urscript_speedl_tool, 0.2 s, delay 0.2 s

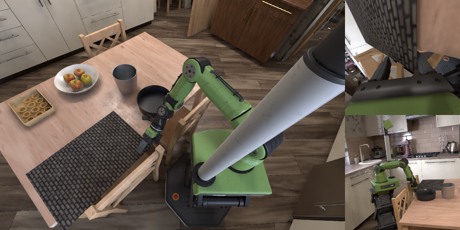R -82 765 279, -45 67 -59, 41 74 54, 66. Camera 1524, 7 84 54, 100 -8 0

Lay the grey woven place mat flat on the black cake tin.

speedl(in_tool([0.013, -0.101, -0.067, 0.46, 0.22, 0.08]), a=5)
rq_move(76)
